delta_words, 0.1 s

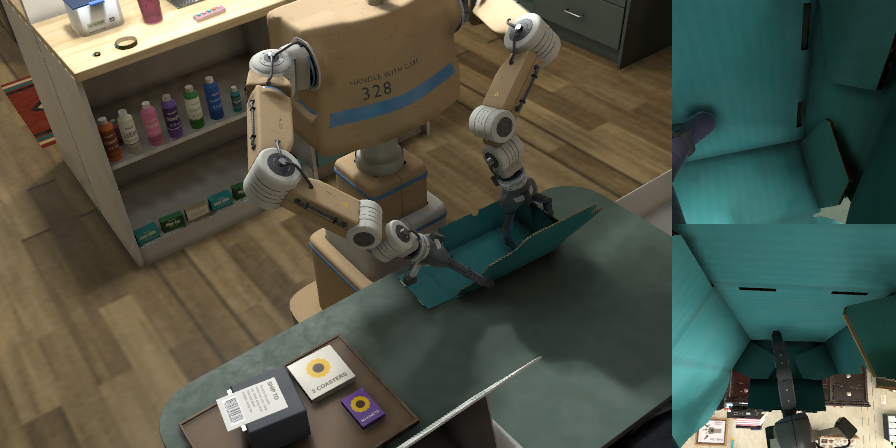R 175 1147 1235, 67 63 40, -51 0 86, 126, tips 0 -95 132, 0 94 134. L 344 1164 1329, 32 95 -5, 82 -25 52, 91, tips 0 53 146, 0 -55 146. Base. Camera 1196, -6 64 77, 100 9 0

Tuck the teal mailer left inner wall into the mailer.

R left 12 down 6 near 7 tipaway 0t500493494i500512491 L down 6 away 2 tipaway 1 tipright 1 open 4t500500500i500496501 B500500500
